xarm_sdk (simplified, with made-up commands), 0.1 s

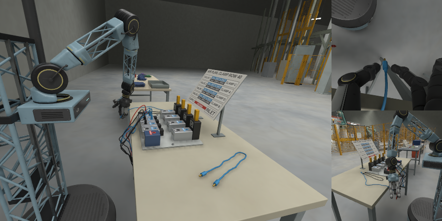R 358 461 821, -22 19 -96, -40 88 27, 26, tips 0 -28 176, 30 121 160, 0 21 177, -30 122 160. Base. Camera 417 -839 1309, 24 92 -32, 97 -23 5
arm.set_servo_cartesian([357.6, 461.3, 820.8, 164.3, -6.8, -153.8])
arm.set_gripper_position(146)
arm.move_thumb(0.0, -28.4, 175.6)
arm.move_index(30.3, 121.5, 159.9)
arm.move_middle(0.0, 21.0, 177.1)
arm.move_ring(-30.3, 121.7, 159.7)
base.move(0.0, 0.0, 0.0)

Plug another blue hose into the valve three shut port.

arm.set_servo_cartesian([358.9, 462.2, 819.6, 164.3, -6.7, -153.8])
arm.set_gripper_position(149)
arm.move_thumb(0.0, -26.5, 175.8)
arm.move_index(30.3, 125.1, 156.4)
arm.move_middle(0.0, 23.8, 178.5)
arm.move_ring(-30.3, 126.7, 155.7)
base.move(-0.1, 0.0, 0.0)
